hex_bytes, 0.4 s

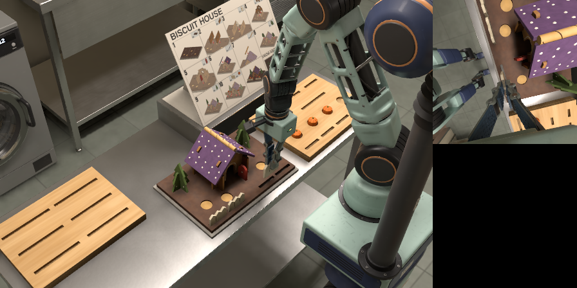R 156 1097 1052, 1 100 1, -69 0 72, 7. Base. Camera 1196, 0 70 71, 100 0 0

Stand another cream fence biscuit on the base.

8937F48E8800800800F11800800800
